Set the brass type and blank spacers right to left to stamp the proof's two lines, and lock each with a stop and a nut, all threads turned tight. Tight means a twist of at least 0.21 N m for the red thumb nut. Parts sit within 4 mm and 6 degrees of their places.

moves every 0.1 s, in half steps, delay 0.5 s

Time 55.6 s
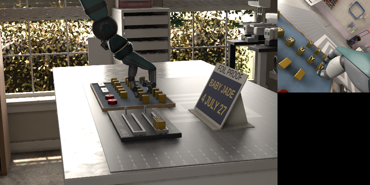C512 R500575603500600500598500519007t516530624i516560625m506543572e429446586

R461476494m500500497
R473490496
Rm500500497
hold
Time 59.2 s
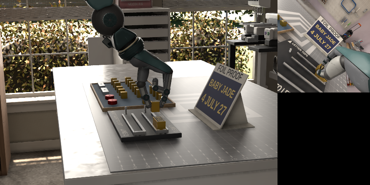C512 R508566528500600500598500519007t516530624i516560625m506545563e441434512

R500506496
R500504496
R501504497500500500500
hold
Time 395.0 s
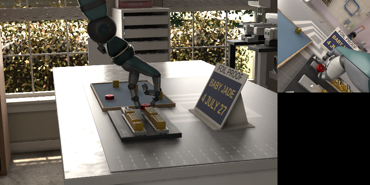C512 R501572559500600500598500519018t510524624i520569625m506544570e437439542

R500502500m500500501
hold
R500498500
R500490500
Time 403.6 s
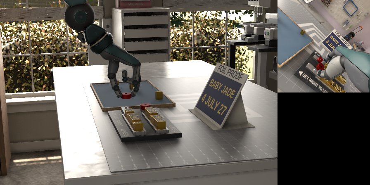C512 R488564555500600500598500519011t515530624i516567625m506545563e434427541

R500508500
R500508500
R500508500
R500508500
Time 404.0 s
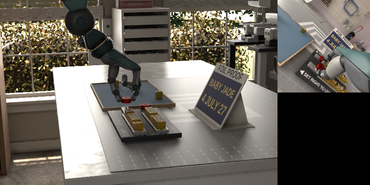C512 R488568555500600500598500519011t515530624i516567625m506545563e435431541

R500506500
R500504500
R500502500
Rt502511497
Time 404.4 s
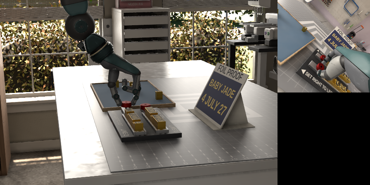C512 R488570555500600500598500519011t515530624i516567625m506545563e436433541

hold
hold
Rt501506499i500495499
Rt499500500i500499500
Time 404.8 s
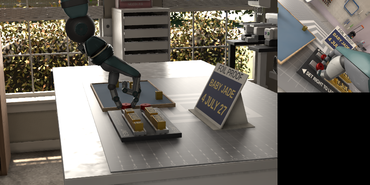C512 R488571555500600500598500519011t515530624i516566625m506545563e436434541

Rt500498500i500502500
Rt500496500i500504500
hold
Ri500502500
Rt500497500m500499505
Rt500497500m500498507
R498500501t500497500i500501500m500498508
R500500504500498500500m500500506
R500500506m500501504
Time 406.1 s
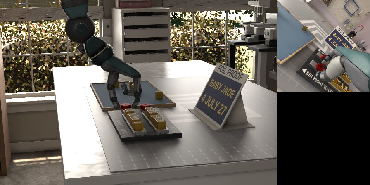C512 R488571555500600500598500519019t515523624i516571625m506542570e436434542

Rt500504500i499497500
hold
Rt500504500i500497500
Rt500504500i500496500
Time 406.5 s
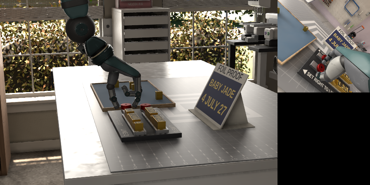C512 R488571556500600500598500520021t515522624i516572625m506543574e436434542

hold
Rt500503500i500501500
Rt500501500i500498500
Rt500506499i501493499m500500498
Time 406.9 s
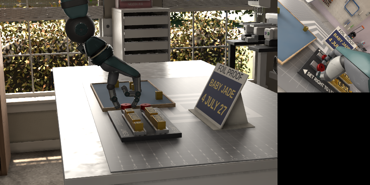C512 R488571556500600500598500520016t515526624i515569625m506543574e436434542

Rt501510497i502488497m500500497
Rt501511497i502488497m500500497
Rt501512497i502487497m500500497
Rm500500497
Rm500500497
Rm500500497
hold
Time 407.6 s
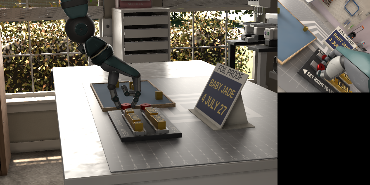C512 R488571556500600500598500520011t515529624i516567625m507544571e436434542

Rm500500497
hold
Rm500500497
hold
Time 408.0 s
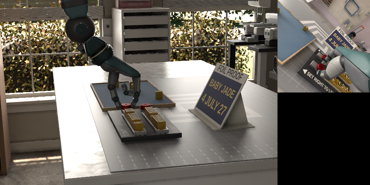C512 R488571556500600500598500520011t515529624i516567625m507544567e436434542

hold
Rm500501499
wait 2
Rt501507498i501493498m500499502
Rt500496500i500504500m500499503
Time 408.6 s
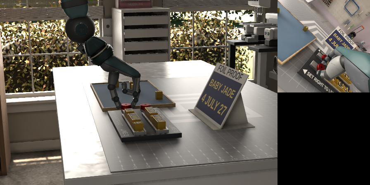C512 R488571556500600500598500520012t515529624i516567625m507545563e436434542

Rt498495500i502505500m500499503
Rt493497500i507503500m500500503
R500500500t487502500i513498500
Rt485507500i514493500m500500502
Rt490509500i510492500
Rt498510500i501490499m500500501
Rt507513499i495488497m500500501
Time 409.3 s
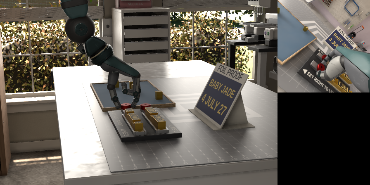C512 R488571556500600500598500520017t514525624i517570625m507543566e436434542

Rt511514498i492486496
Rt512508499i494490497m500500501
Ri494491497
Rt512507498i493491496m500500501
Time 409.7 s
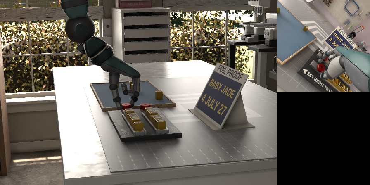C512 R488571556500600500598500520007t499532624i532564626m507543568e436434542

Rt513509497i493491496
Rt513510497i493490496
Rt513511496i493489496
Rt513513496i494488496
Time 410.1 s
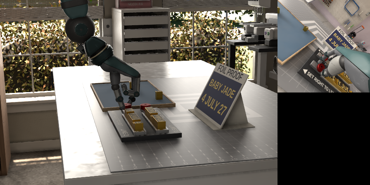C512 R488571556500600500598500520001t502536624i529560625m507543569e436434542

Rt511514495i495487496
Rt509515495
Rt504499500i497502500
Rt502496500i498505500
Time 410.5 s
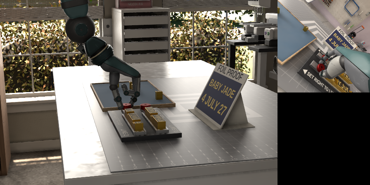C512 R488571556500600500598500520008t507531625i523564626m507543570e436434542

Rt501496500
Rt495497500i504503500
Rt488501500i512499500
Rt483505500i516495500
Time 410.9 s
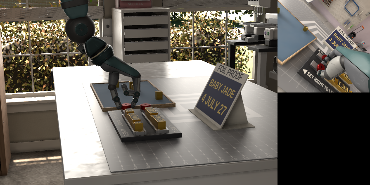C512 R488571556500600500598500520011t516529625i515567626m507543570e436434542

Rt485508499i514492499
Rt494509499i506491499
Rt504512499i497489498
Rt511514499i493486497
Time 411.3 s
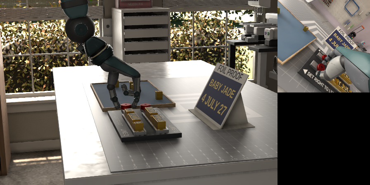C512 R488571556500600500598500520017t512525625i519571626m507543570e436434542

Rt512509499i493490497
Rt512508499
Ri494491497
Rt512509498i494491496
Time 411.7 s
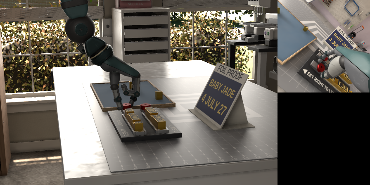C512 R488571556500600500598500520002t500535624i531560625m507543570e436434542

Rt513509497i493490496
Rt514510496i493490495
Rt513512496i493489496
Rt512513496i494487496
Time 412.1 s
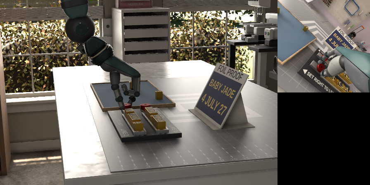C512 R488571556500600500598500520003t503535625i528561626m507543570e436434542

Rt510514495
Rt505499500i497501500
Rt502497500i498503500
Rt502495500i499505500
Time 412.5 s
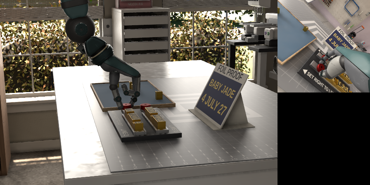C512 R488571556500600500598500520009t509531624i522565625m507543570e436434542

Rt498497499i502503499
Rt491499499i508501499
Rt484504500i514496500
Rt483507500i515493500
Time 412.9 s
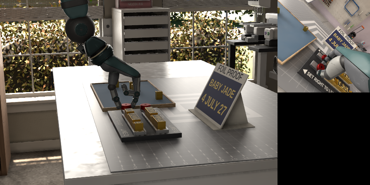C512 R488571556500600500598500520012t516528625i515567626m507543570e436434542

Rt490509500i509492500
Rt501511500i501490499
Rt509513499i494487497
Rt511513498i492486496
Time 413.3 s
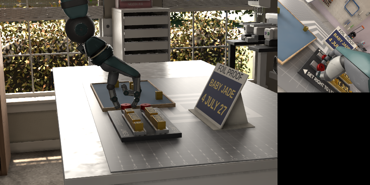C512 R488571556500600500598500520016t508526624i523570625m507543570e436434542

Rt512508499i494491497
R500500500i494491497
Rt513508498i494491496
Rt513509497i494491496
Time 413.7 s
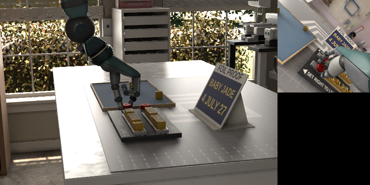C512 R488571556500600500598500520001t501536625i530560625m507543570e436434542

Rt513510496i493490496
Rt513511496i493489496
Rt512513496i493488496
Rt511514495i495487496
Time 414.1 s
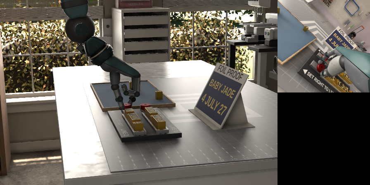C512 R488571556500600500598500520003t503534625i528561625m507543570e436434542

Rt509515495
Rt503499500i498502500
Rt501495500i499505500
Ri501505500
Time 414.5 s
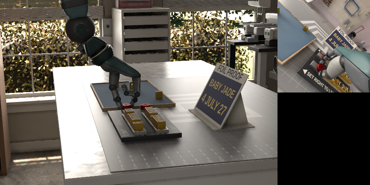C512 R488571556500600500598500520009t510530624i521565626m507543570e436434542

Rt494497500i506503500
Rt487502500i513498500
Rt483507500i516494500
Rt487509499i512492499
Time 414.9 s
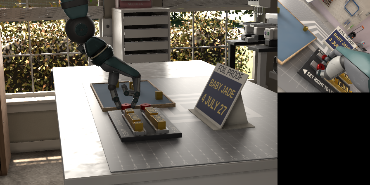C512 R488571556500600500598500520012t516528625i515567626m507543570e436434542

R500500500t496510499i504491499
Rt506512499i496488498
Rt511513499i492486497
Rt512508499i493490497
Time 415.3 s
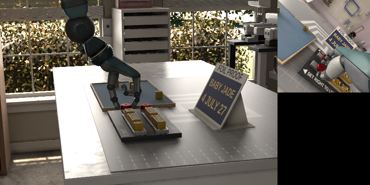C512 R488571556500600500598500520016t508526625i524570626m507543570e436434542

hold
Rt512508498i494491496
Rt512509498i493491496
Rt513510497i493490496
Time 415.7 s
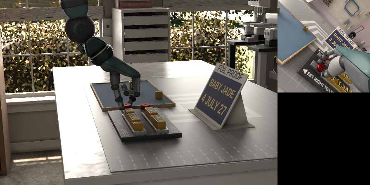C512 R488571556500600500598500520000t501536624i531559625m507543570e436434542

Rt513511496i493489496
Rt513512495i494488495
Rt512514495i495487495
Ri497487496
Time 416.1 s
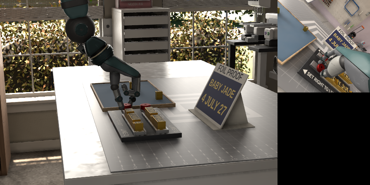C512 R488571556500600500598500520005t505533624i526562626m507543570e436434542

Rt504499500i497501500
Rt502496500i498504500
Rt501495500i499505500
Rt497497500i503503500
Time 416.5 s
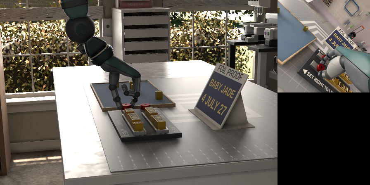C512 R488571556500600500598500520010t512529624i519565626m507543570e436434542

Rt490500500i510500500
Rt484505500i515495500
Rt484508500i515492500
Rt492509499i508492499
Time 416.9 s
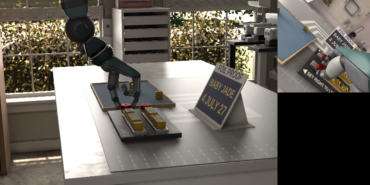C512 R488571556500600500598500520014t517527624i515569626m507543570e436434542

Rt502511499i499490498
Rt510514499i493487497
Rt510513498i492487496
Rt512508499i494491497
